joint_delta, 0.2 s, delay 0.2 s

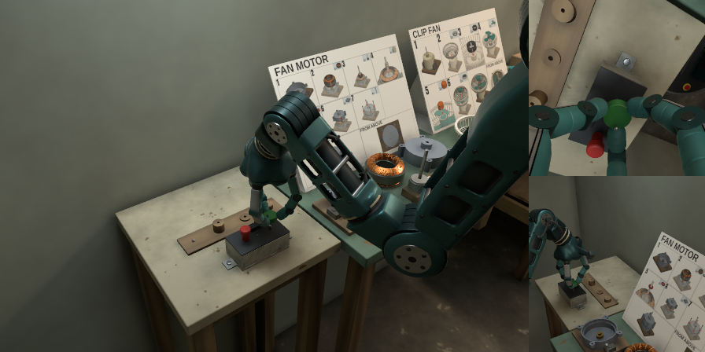R joints -22 10 125 -22 -100 -157, 427 96 85, -2 -2 -100, -98 20 1, 22, tips 0 -19 152, 17 10 152, -16 10 152. Torso joints 704. Base. Camera -24 519 606, 61 -55 -57, -68 -74 -1

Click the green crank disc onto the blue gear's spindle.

R499481472500544518485t500512495i483490491m515491492 B500500500
